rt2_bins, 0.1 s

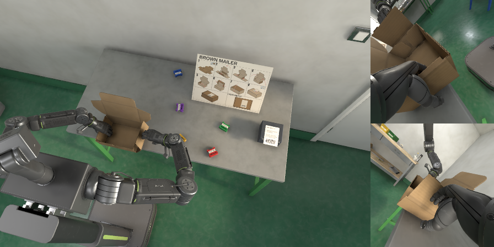R 409 -194 874, 7 48 -88, 13 87 48, 49, tips 13 8 104, 18 70 105, 4 70 105, -11 71 102, -23 72 92. L 412 94 798, -1 14 -99, -1 99 14, 48, tips 13 -9 104, 17 -71 104, 4 -68 105, -10 -66 102, -23 -67 91. Base. Camera -38 -548 2237, 39 12 -91, 24 -97 -3

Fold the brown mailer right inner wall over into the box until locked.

0 129 139 127 131 127 130 99 128 128 128 128 128 128 128 128 128 128 128 128 128 128 128 128 128 128 128 128 128 104 128 128 128 128 128 128 128 128 128 128 128 128 128 128 128 128 128 128
